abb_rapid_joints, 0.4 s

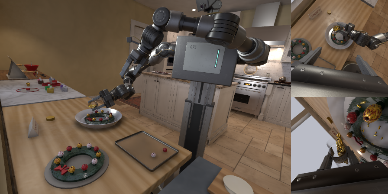R joints -5 56 -34 114 46 -46 -21, 507 -507 99, 86 -38 -34, -9 54 -84, 41. L joints 99 -21 -82 65 -65 5 -87, 465 -285 313, 4 -53 -85, -100 -6 0, 110. Torso joints 777. Camera 1078 147 389, -85 -46 -25, -49 87 9
T_ROB_R: MoveAbsJ [-5.4,56.0,-34.5,114.3,46.3,-45.9,-20.9], vmax, fine, tool0;
T_ROB_R: g_MoveTo 41.3;
T_ROB_L: MoveAbsJ [99.4,-21.4,-82.2,65.2,-65.5,4.8,-86.6], vmax, fine, tool0;
T_ROB_L: g_MoveTo 110.0;
Set_torso [776.5];

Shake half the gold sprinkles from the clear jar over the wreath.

T_ROB_R: MoveAbsJ [5.8,49.4,-36.7,108.6,40.9,-49.4,-22.6], vmax, fine, tool0;
T_ROB_R: g_MoveTo 31.2;
T_ROB_L: MoveAbsJ [99.5,-21.6,-82.1,65.5,-65.6,4.6,-86.3], vmax, fine, tool0;
